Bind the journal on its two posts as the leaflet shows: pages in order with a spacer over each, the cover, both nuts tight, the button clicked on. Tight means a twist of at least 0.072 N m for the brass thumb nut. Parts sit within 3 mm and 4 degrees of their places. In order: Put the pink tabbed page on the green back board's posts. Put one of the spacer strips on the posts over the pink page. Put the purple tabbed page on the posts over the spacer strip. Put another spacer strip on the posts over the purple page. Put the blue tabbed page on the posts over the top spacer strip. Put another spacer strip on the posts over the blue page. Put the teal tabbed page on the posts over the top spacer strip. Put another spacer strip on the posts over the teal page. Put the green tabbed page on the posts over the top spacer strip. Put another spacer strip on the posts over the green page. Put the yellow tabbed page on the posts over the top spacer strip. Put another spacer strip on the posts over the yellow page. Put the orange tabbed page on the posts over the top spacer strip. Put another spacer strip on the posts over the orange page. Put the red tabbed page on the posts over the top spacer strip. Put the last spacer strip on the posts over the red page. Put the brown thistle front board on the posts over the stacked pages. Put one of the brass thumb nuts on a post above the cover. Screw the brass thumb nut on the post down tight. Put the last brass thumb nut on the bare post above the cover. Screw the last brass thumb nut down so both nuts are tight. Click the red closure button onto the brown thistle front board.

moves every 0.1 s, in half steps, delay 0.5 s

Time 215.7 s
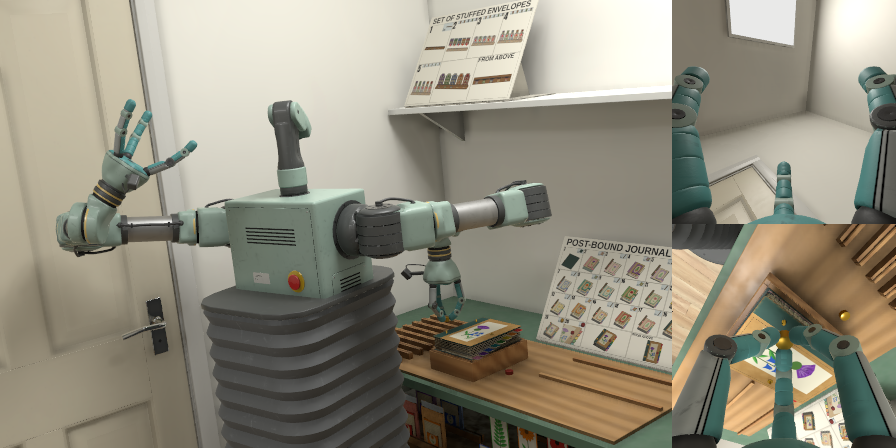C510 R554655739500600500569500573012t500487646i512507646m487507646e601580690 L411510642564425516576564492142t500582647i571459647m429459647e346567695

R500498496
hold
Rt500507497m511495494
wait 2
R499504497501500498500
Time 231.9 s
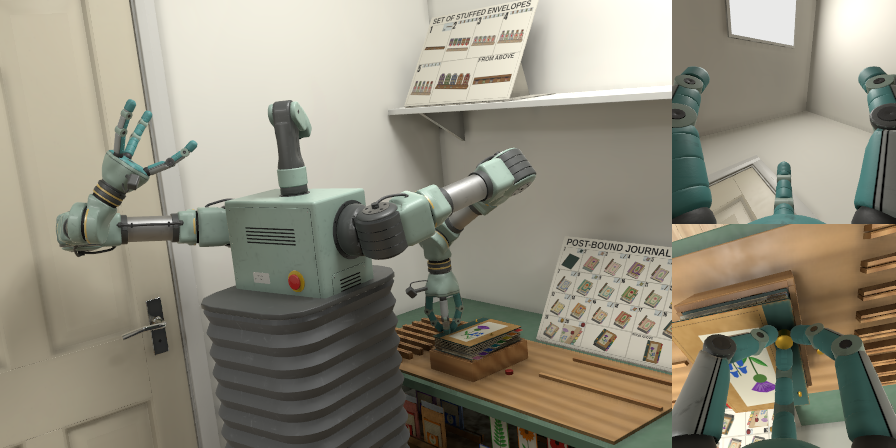C510 R554662739502600503510497599015t500484647i514508647m487508647e594562699 L411510641564425516576564492142t500582647i571459647m429459647e346567695

R500498500501636498500t500512494i487492493m513491491
R500498500501636498500m514491491
R501496498501636498500i487492492
R501498498502636501500
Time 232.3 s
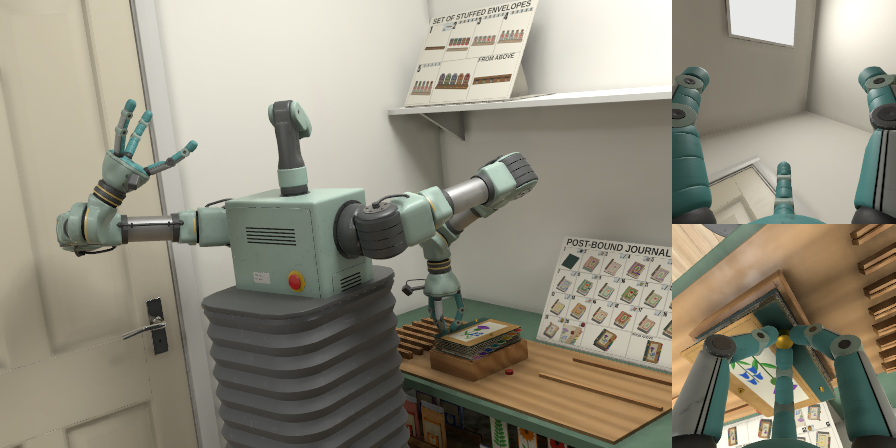C510 R554662739503600501549498587013t500485647i513507646m489507647e595565698 L412510642564425516576564492142t500582647i571459647m429459647e346567695

R500498500500636500500
R500498500500636500500
R500496500501636498500
R501496498501636498500
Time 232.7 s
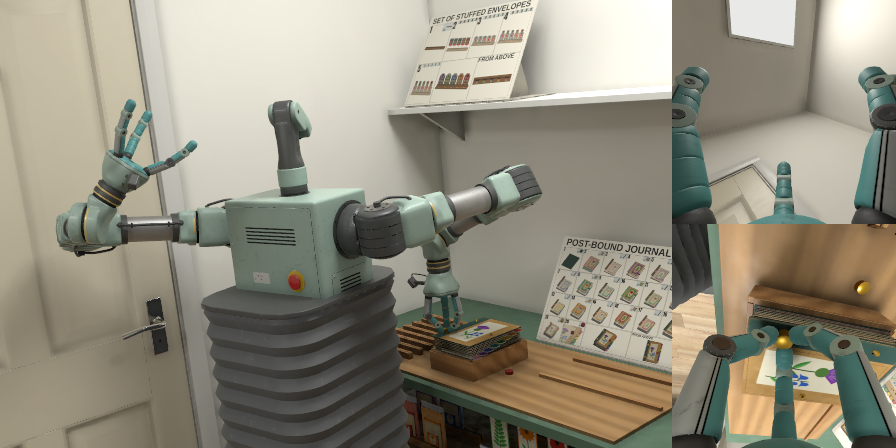C510 R554662739503600498597497522012t500485646i513507646m489507646e597572697 L411510641564425516576564492142t500582647i571459647m429459647e346567695

R501496498501636498500
R501498498500636500500
R501498498500636500500t500512494i487493493m514489491
R501498498500636500500
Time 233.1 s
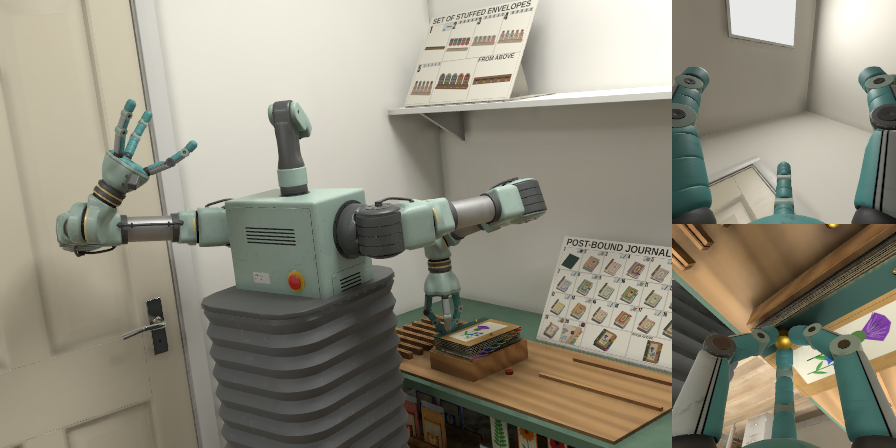C510 R554662739501600496582497443012t500485646i513506646m489507646e599579694 L412510641564425516576564492142t500582647i571459647m429459647e346567695

R501496498500636500500
R500496500500636500500
R500498500500636500500
R501498498500636500500
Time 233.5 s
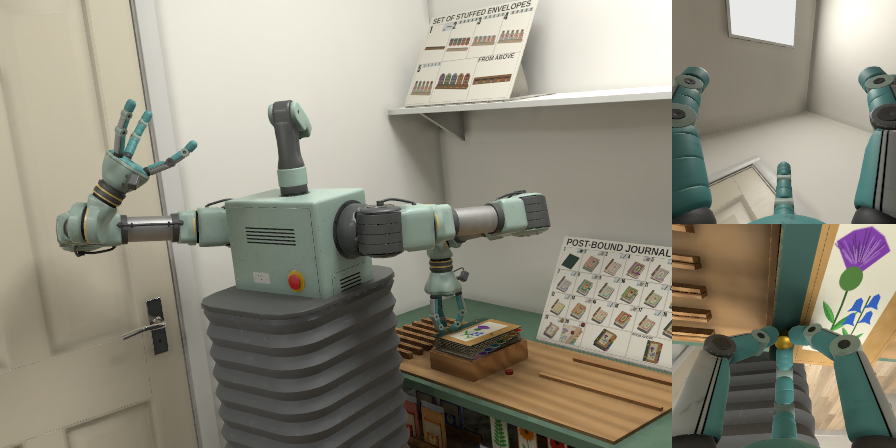C510 R554662739498600497514497401012t500485646i513507646m489507646e600587690 L411510641564425516576564492142t500582647i571459647m429459647e346567695

R501498498500636500500
R501496498500638500500
R498496499500638500500
R498496499500636500500
